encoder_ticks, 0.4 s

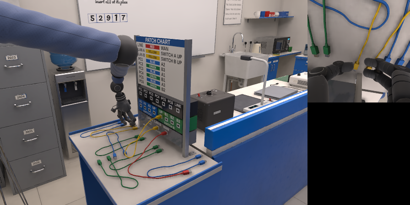R joints 75 6 -106 73 -66 -23 64, 826 105 845, 23 -5 -97, -4 100 -6, 24, tips 0 -24 159, 15 23 160, -15 22 160. Torso joints 907. Base. Camera 182 -1051 1464, 55 76 -34, 80 -59 -2
2897,2113,846,2877,1294,1785,2774,24,0,-24,159,15,23,160,-15,22,160,907,0,0,2048

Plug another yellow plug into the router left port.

2872,2105,838,2852,1315,1768,2774,24,0,-24,158,15,22,160,-15,22,160,907,0,0,2048
